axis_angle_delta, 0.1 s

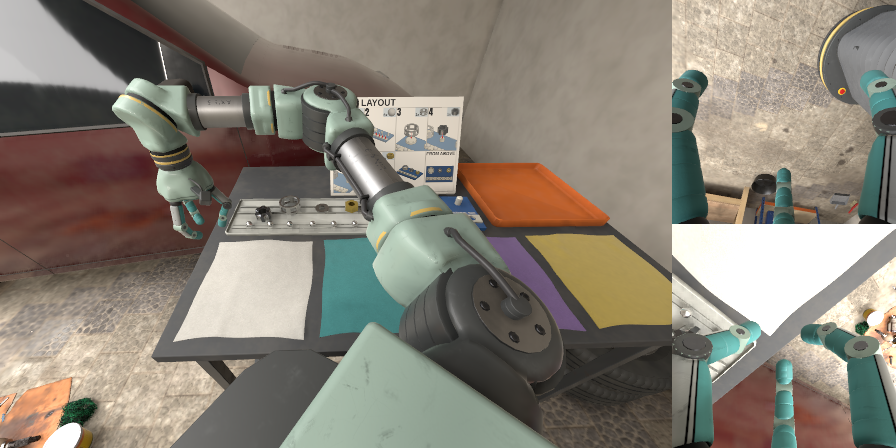R 554 -206 118, -1 0 -100, 57 82 0, 42, tips 0 -33 147, 23 13 147, -23 13 147. L 336 392 170, 0 0 -100, 0 -100 0, 142, tips 0 82 147, 71 -41 147, -71 -41 147. Base. Head -52 42. Camera 77 -65 488, 46 -59 -67, -79 -62 0

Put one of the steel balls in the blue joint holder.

right position: 2.1 -5.5 -1.0; rotation: -0.06 -0.04 -1.00 7.0; gripper: 3.2; thumb: 0.0 0.3 -0.1; index: -0.5 -0.3 -0.2; middle: 0.5 -0.3 -0.2
left position: 0.0 0.0 0.0; rotation: 0.80 -0.60 0.02 0.1
base: 0.0 0.0 0.0
